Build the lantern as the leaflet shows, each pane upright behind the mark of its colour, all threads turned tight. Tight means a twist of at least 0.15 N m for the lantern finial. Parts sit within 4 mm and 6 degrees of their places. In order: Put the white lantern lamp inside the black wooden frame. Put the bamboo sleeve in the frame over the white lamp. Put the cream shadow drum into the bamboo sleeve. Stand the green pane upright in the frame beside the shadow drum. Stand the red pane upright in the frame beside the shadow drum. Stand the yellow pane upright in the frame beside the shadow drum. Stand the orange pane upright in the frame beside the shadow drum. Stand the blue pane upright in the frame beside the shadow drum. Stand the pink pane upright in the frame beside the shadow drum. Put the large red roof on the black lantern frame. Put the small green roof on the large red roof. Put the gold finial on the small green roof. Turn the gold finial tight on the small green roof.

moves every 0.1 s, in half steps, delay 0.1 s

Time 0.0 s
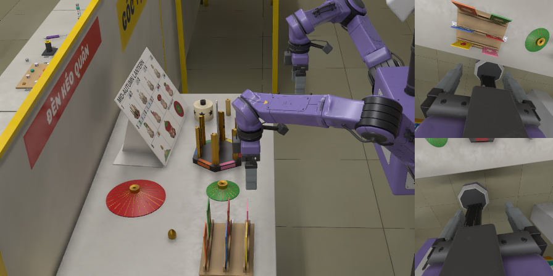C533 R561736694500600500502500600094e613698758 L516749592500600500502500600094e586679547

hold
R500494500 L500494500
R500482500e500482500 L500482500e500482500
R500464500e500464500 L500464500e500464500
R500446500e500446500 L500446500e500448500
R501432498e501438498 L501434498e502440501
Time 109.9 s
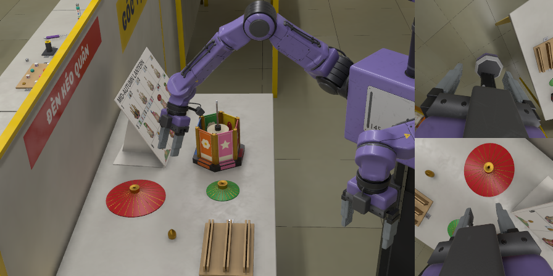C533 R448775660471591470429501570054e524672669 L575729508500600500431500573094e656659525

R381548435476474522500
R406548452482482517500
R429548464487488510500
R456544479492494507500
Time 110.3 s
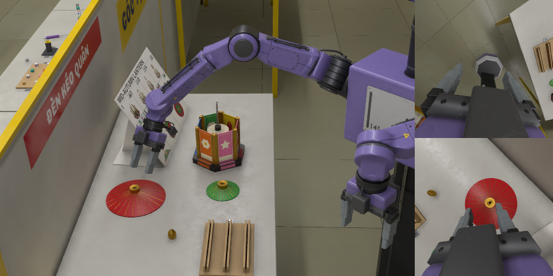C533 R429783650468583454419500558054e515692672 L575729508500600500431500573094e656659525

R476536489
R490524497
hold
hold
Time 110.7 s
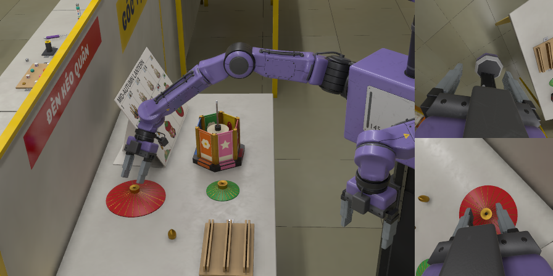C533 R425789647467581452418500557054e514699671 L575729508500600500431500573094e656659525

hold
hold
R500522500
R500542500
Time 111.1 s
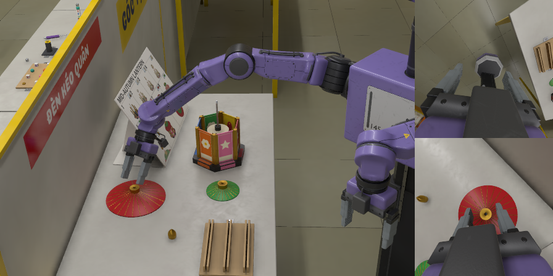C533 R425790648467581452418500557054e514700671 L575729508500600500431500573094e656659525

R500552500
R500546500
R500528500
hold
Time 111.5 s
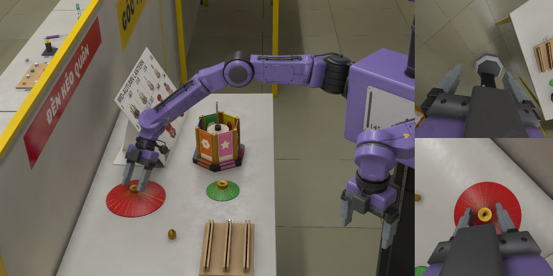C533 R424797648467581452418500557054e513705671 L575729508500600500431500573094e656659525

hold
hold
R500500500500500500473
hold
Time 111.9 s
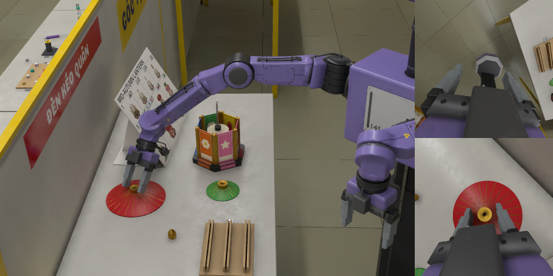C533 R425798648467581452418500557045e513707671 L575729508500600500431500573094e656659525

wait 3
R500500500500500500496
hold
hold
R500478500
R503450500e503454502
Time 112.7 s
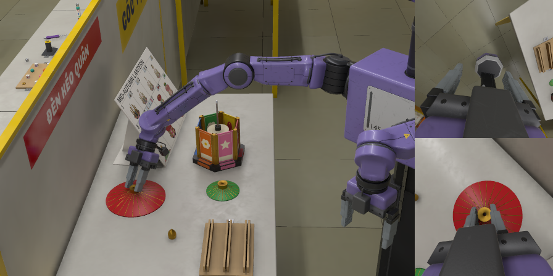C533 R424797648467581452418500557030e513707671 L575729508500600500431500573094e656659525

R508408503500498500500e511418506
R516378509500496500500e519396512
R526358519500488500500e529388522
R537354528500480500500
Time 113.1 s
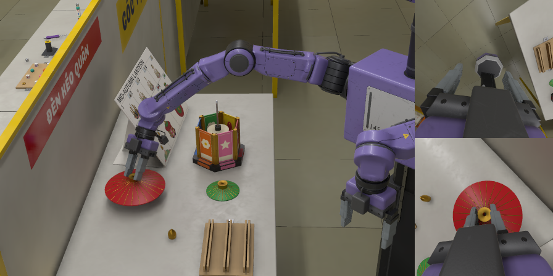C533 R426784648467581451417500556030e514697672 L575729508500600500431500573094e656659525

R550362537500472500500
R559374544500468500500
R572386554500464500500
R583396560500460500500
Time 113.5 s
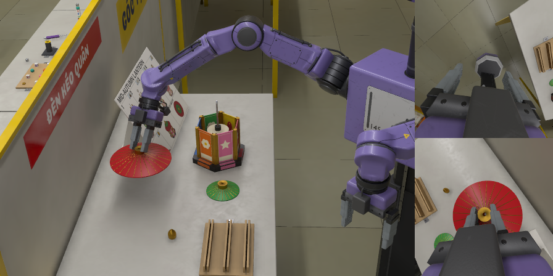C533 R433761654474581447410499544030e521680678 L575729508500600500431500573094e656659525

R595406569501454498500e556440552
R608416579500450497500e556444542
R623426593500446497500e552444521
R635434604500442497500e549444502
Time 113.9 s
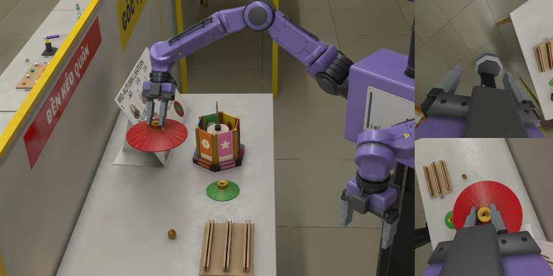C533 R451745667490581442401500516030e532666687 L575729508500600500431500573094e656659525

R643442613501440498500e540448483
R646448615500442500500e533456470
R646454615500446500500e522466461
R640462610498452499500e509476454
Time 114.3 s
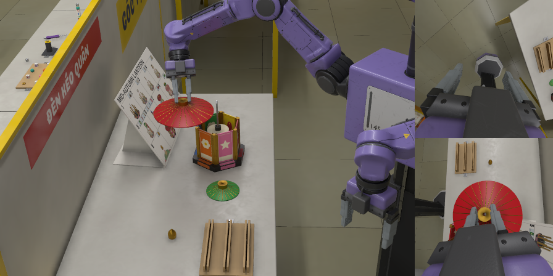C533 R471737684506581442401499489030e538660685 L575729508500600500431500573094e656659525

R627476601500462497500e494490451
R608492586500472497500e482502454
R577514561501482498500e477512468
R548528539e478516483
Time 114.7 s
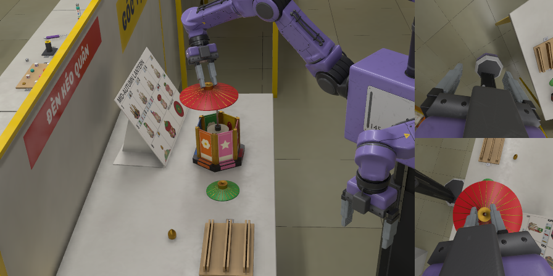C533 R493734701519581444405500468030e537657677 L575729508500600500431500573094e656659525

R526534519
R513530510
R505518504500498500500
hold
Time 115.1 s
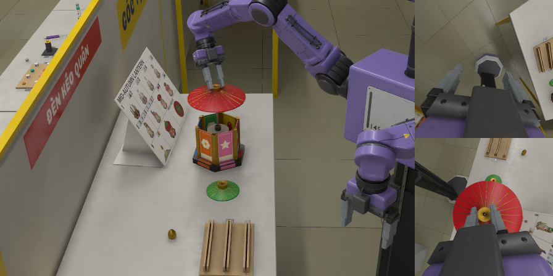C533 R496739703520581445406500466030e535659676 L575729508500600500431500573094e656659525

R500502500
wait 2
R500500500
R500502500
R500504500
R500508500
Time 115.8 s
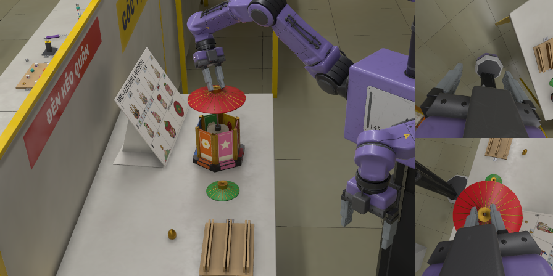C533 R496740703520581445406500465030e535660676 L575729508500600500431500573094e656659525

R500510500
R500512500
R500512500
R500512500
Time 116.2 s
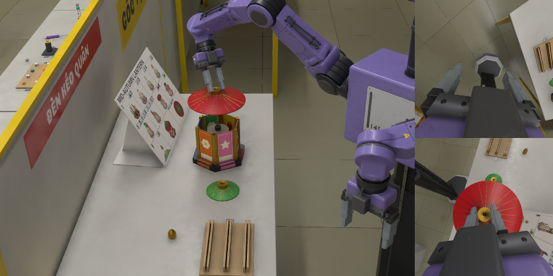C533 R496741703520581445406500465030e534660677 L575729508500600500431500573094e656659525

hold
R500504500
hold
hold
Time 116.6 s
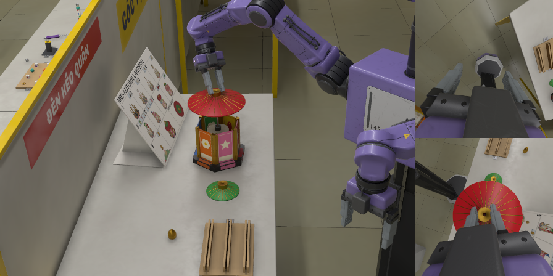C533 R495743703520581445406500465030e534661677 L575729508500600500431500573094e656659525

hold
R502520501
R502540501
R500564500e474530501
R500576500
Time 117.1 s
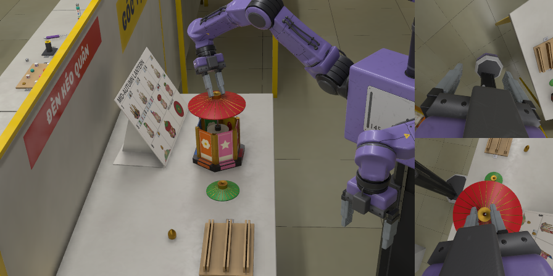C533 R496748703520581445406500465030e532663677 L575729508500600500431500573094e656659525

R500578500
R500570500
R501554498
R503538500
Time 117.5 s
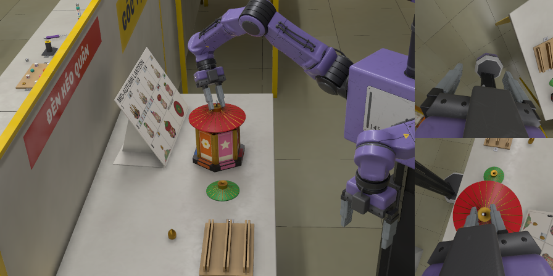C533 R495759703520581444406500465030e528668678 L575729508500600500431500573094e656659525

hold
R502510501500500500514
hold
hold
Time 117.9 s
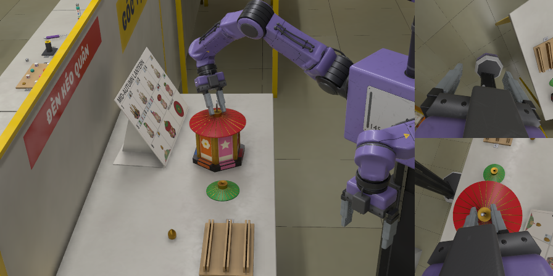C533 R496763703520581445406500465044e527670679 L575729508500600500431500573094e656659525

hold
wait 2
R501478496
R500458487503502500503e511476476
R500456457509512502500e520458440
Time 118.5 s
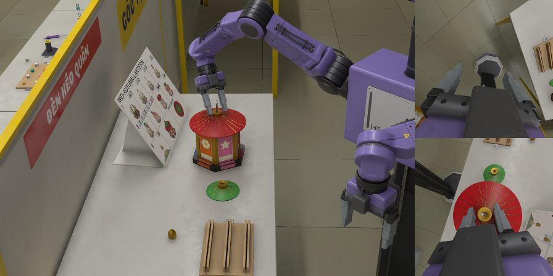C533 R495760703520581445406500465047e528669678 L575729508500600500431500573094e656659525

R500472420516526505503e526450402
R499500382530546507500e537448355
R499526359541562506504e547460318
R500546357549574502500e557482298
